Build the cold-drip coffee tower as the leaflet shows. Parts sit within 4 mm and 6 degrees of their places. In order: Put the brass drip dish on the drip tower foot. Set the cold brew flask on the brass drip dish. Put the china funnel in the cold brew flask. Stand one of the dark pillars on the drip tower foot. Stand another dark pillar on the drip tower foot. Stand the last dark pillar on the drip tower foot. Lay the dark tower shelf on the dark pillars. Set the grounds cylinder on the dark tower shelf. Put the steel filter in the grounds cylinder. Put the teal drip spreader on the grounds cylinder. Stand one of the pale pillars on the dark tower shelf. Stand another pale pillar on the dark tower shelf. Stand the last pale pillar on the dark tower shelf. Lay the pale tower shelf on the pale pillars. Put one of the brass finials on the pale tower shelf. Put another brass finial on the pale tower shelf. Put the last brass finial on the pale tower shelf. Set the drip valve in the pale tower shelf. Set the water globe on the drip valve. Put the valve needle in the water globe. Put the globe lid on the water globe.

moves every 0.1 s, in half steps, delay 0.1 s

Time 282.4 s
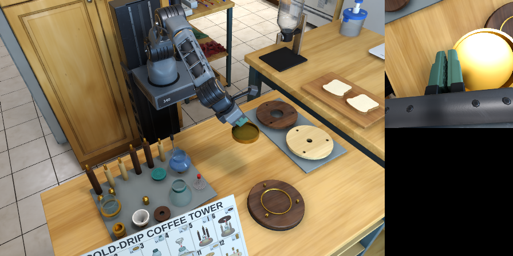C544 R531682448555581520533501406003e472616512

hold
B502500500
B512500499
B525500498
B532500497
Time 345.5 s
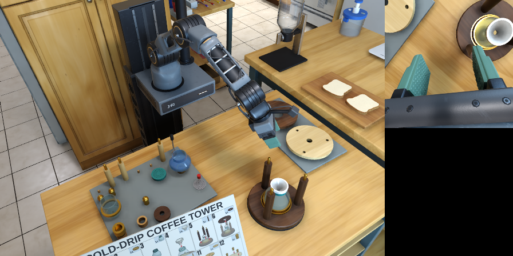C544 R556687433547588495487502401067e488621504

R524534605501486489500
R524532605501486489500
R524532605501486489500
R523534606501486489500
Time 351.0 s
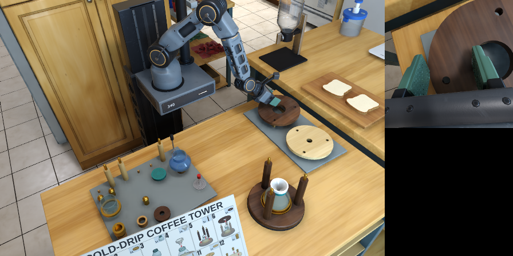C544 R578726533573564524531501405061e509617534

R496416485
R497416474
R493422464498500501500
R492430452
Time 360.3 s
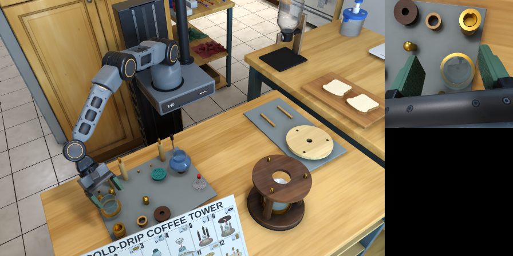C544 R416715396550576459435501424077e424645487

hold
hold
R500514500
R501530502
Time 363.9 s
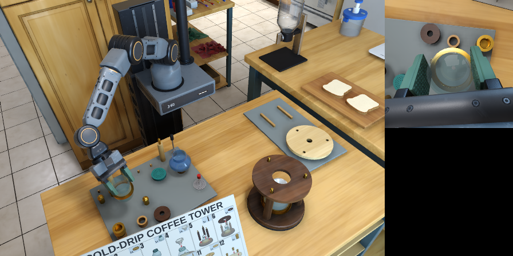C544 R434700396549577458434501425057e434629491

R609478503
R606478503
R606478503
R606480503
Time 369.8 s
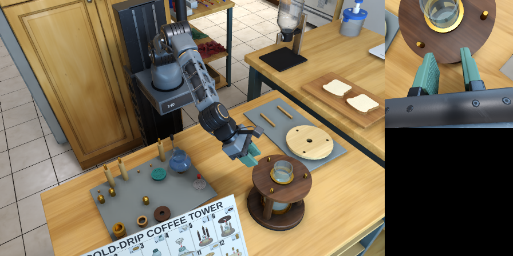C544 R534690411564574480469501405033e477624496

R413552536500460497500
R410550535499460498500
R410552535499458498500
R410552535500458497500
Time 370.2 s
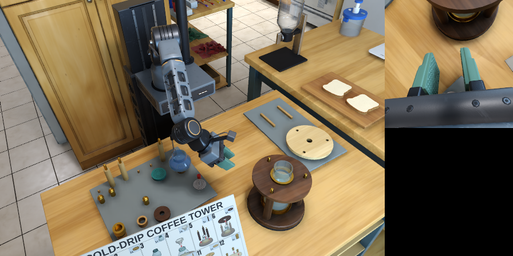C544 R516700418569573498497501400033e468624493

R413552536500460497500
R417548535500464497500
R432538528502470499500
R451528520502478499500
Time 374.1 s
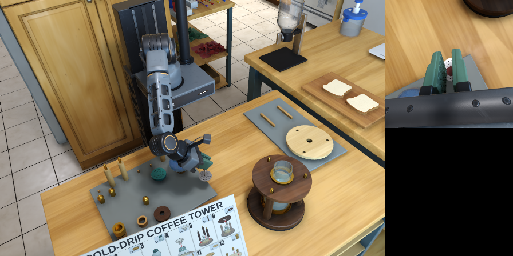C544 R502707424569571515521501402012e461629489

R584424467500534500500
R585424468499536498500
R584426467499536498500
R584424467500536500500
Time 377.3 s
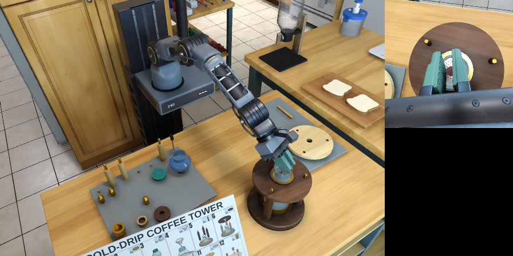C544 R560688400552572454434500425012e491637494

hold
hold
hold
R500500500500500500510
R500500500500500500505
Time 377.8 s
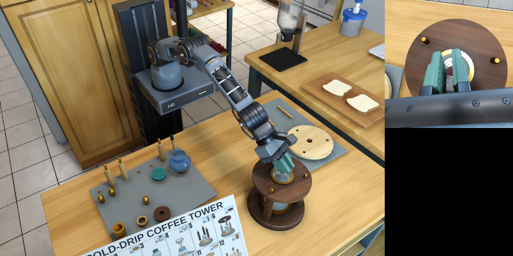C544 R560691400552572454434499425012e492637494

hold
hold
hold
hold
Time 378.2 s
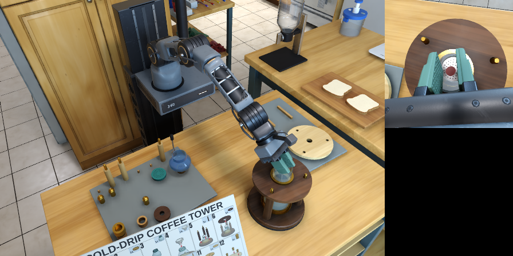C544 R560691400552572454434499425021e491637494

hold
hold
R500476500
R496452501500498500540
R476448509500492500540
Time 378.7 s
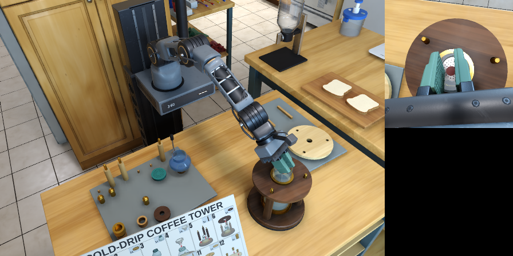C544 R560690400552572454434499425017e491637494

R450466518501482502540
R424494527501474502540
R406518534501466502540
R397532538501464502540
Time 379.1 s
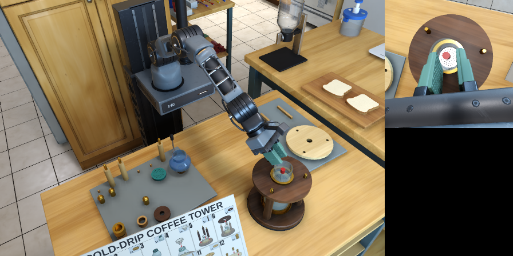C544 R551682404556572460443499418027e485627497

R395532540501462502540
R395532540503462503532
R395532540503462503500
R394534541504462502500
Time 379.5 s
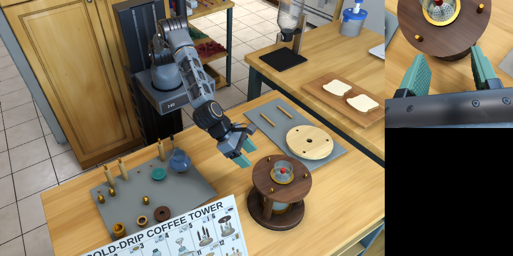C544 R530689412564573476466499406063e474620498

R393532540503462503500
R393532540503462503500
R393534540501462502500
R393536540501462502500
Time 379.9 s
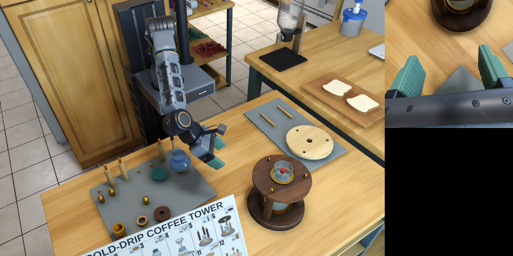C544 R508695420567574495492500400077e463618497

R393534540501460504500
R391534541501460504500
R390534539501462504500
R388534541501462502500
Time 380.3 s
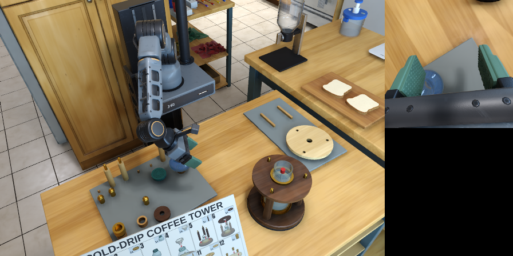C544 R486701428565575513519500402077e454620494

R391534538501462502500
R397542536501462504500
R409550531501464504500
R431564526500468503500
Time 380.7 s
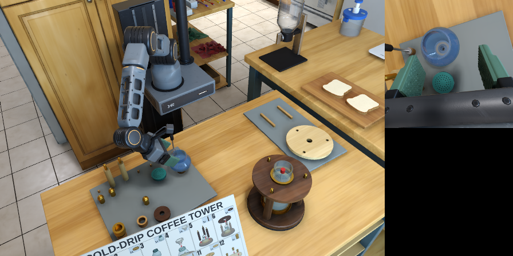C544 R464708436559575529544500410077e445625492

R452574517500474503500
R475570510500482503500
R490556503500488503500
R497532503
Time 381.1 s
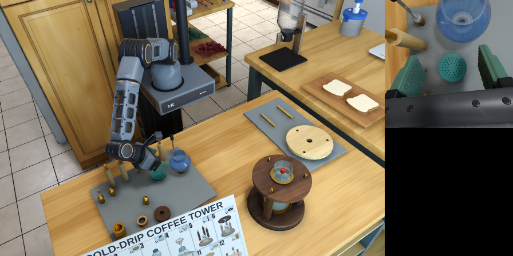C544 R454722440552576539560500420077e441633487

R500512500
R500502500500500500500
hold
R500502500
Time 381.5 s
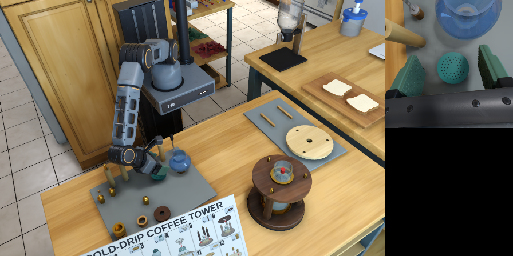C544 R453726440551576541562500422077e441636485

R500514500
R500528500
R500540500
R500542500
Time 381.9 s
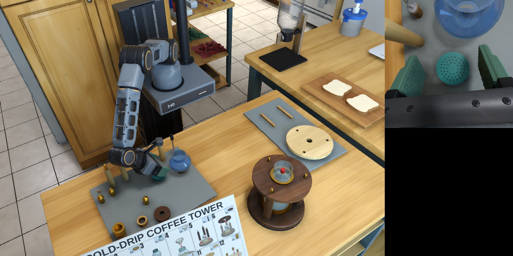C544 R453728440551576541562500422077e441638485

R500538500
R500528500
R500516500
hold
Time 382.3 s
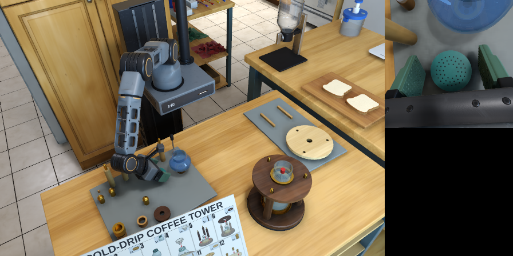C544 R453737440551576541562500422077e440643483

hold
R501500502500500500460
R501500502500500500460
R500500500500500500460
hold
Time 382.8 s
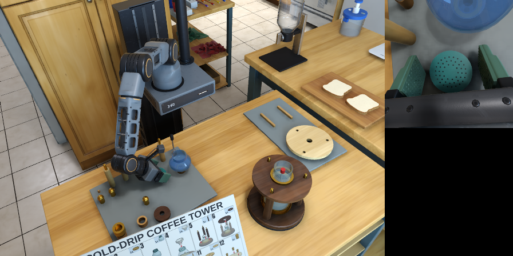C544 R453737441551576541562500422077e440644482

R500500500500500500460
R500500500500500500460
R500498500500500500460
R500498500500500500490
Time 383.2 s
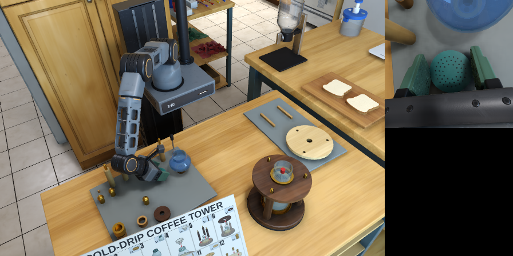C544 R453737440551576541562500422057e440644482

R500500500500500500490
R500500500500500500490
R500500500
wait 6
R501500502
hold
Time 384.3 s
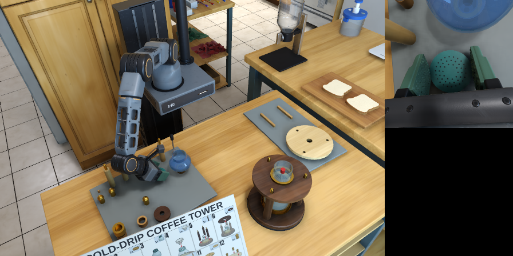C544 R453737440551576541562500422057e440644482

hold
hold
R500476500
R502452499
R507426496500502500500
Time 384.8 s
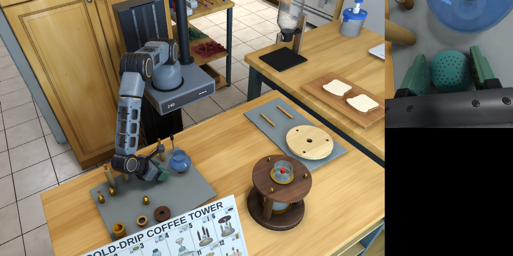C544 R453736441551576541562500422057e440642483

R515414496500504500500
R523410494500508500500
R531416490500510500500
R544424484502514499500
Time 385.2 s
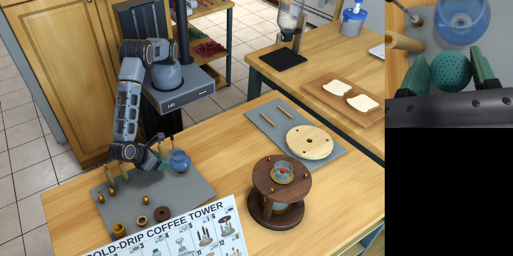C544 R455721440551576539560500420057e442632488

R554432481502518499500
R565440478502524499500
R572446474500526500500
R583456468500530500500
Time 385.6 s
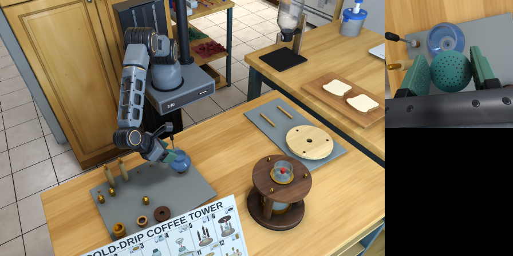C544 R467705436556576532549501413057e447624492

R591462466500532500500
R597466464500536500500
R602468463499536498500
R602470463499536498500
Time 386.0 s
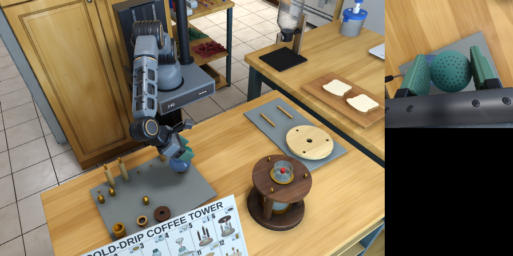C544 R485696429562576519528502404057e454620495

R600468461499536498500
R600468461500538500500
R599470463500538500500
R600470461500536500500
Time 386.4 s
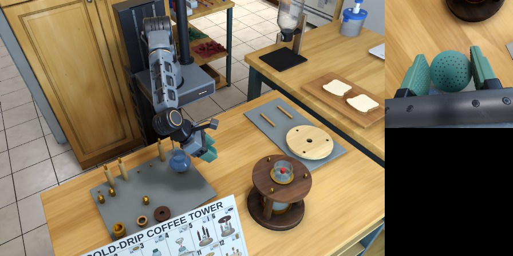C544 R506690421565576503503502400057e463618497

R599468460497536500500
R597470461498536501500
R597470464498536501500
R599470463500536500500
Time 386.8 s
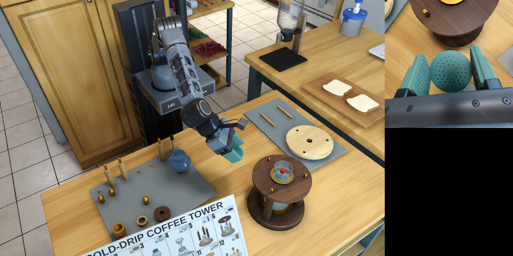C544 R526684414563577486477502403057e472620497

R597470461499536498500
R596470459497536500500
R596472462498536501500
R584486467498534501500
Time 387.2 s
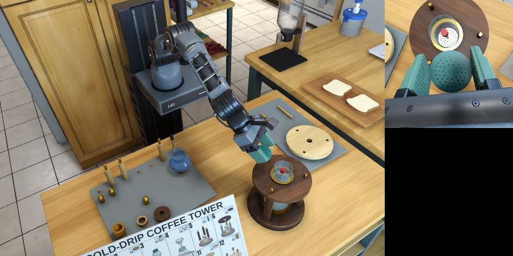C544 R544678407558577473456502410057e482627496

R564506473498530501500
R537522482499522498500
R516532492499514498500
R503524497
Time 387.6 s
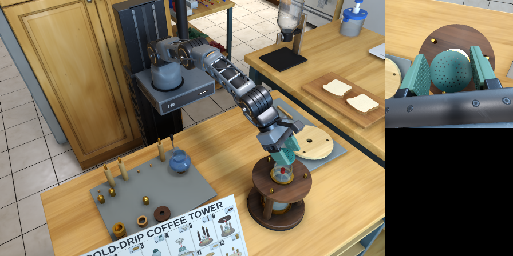C544 R560678400549577460436501423057e492640493

hold
R500500500
hold
hold
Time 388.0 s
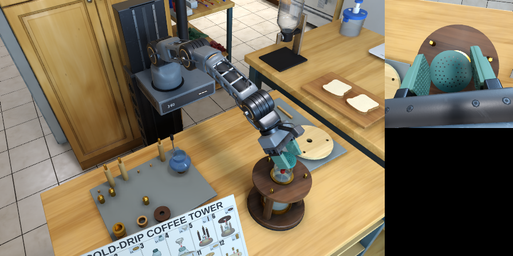C544 R561680400548577458434501425057e493640493

R497514500
R494526499
R496528498
R497522500
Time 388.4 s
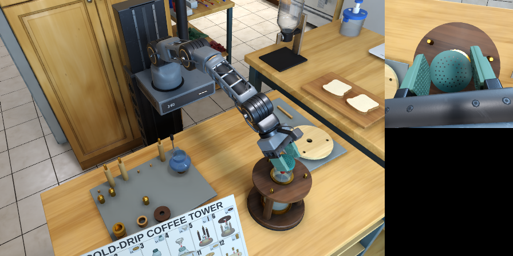C544 R560683400548577458434501425057e492640493

R500520500
R500520500
hold
hold
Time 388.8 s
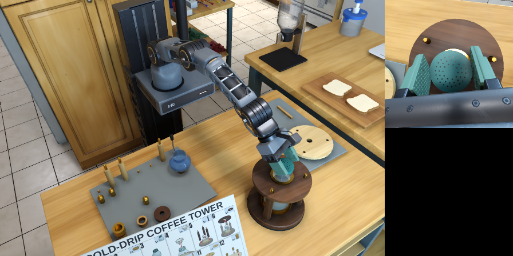C544 R560688400549577458434501425057e492641493

hold
hold
R500504500500500503515
hold
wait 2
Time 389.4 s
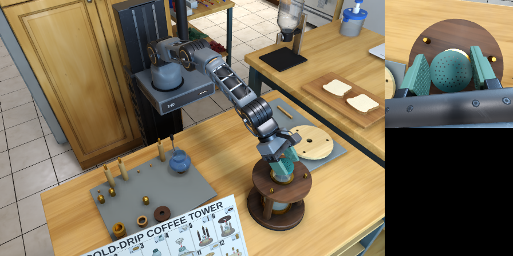C544 R560688400548577458434500425057e493641493

hold
R500506500
hold
hold
